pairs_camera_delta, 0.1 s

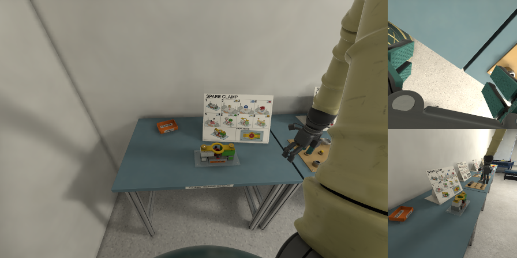R 483 121 727, 0 78 63, 92 -25 30, 112. Base. Camera 697, 0 -78 -63

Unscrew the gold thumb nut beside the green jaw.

position x=+0 y=+0 z=+1
